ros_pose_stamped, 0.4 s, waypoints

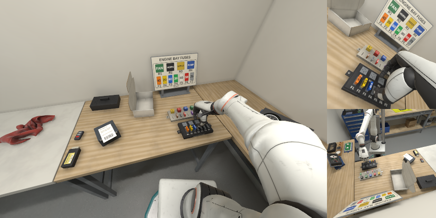R 474 -44 104, 1 -1 -100, 97 23 0, 21, tips 21 38 176, 22 98 178, 9 63 96, -14 59 83, -31 57 76. Base. Camera 22 159 641, 72 2 -69, 3 -100 0
pose: {position: {x: 0.4744, y: -0.0437, z: 0.1036}, orientation: {x: 0.619, y: 0.785, z: -0.001, w: 0.004}}
gripper: {position: 0.0206}
thumb: {thumb_x: 0.0212, thumb_y: 0.0385, thumb_z: 0.1764}
index: {index_x: 0.0218, index_y: 0.0981, index_z: 0.1779}
middle: {middle_x: 0.0092, middle_y: 0.0627, middle_z: 0.0958}
ring: {ring_x: -0.0142, ring_y: 0.0588, ring_z: 0.0834}
little: {little_x: -0.0310, little_y: 0.0570, little_z: 0.0762}
base: {forward: 0.0000, left: 0.0000, turn_left: 0.000}

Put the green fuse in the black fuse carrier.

pose: {position: {x: 0.5775, y: -0.1060, z: 0.1084}, orientation: {x: 0.613, y: 0.790, z: -0.001, w: 0.000}}
gripper: {position: 0.0217}
thumb: {thumb_x: 0.0212, thumb_y: 0.0363, thumb_z: 0.1764}
index: {index_x: 0.0218, index_y: 0.0971, index_z: 0.1779}
middle: {middle_x: 0.0083, middle_y: 0.0630, middle_z: 0.1030}
ring: {ring_x: -0.0141, ring_y: 0.0579, ring_z: 0.0910}
little: {little_x: -0.0307, little_y: 0.0557, little_z: 0.0824}
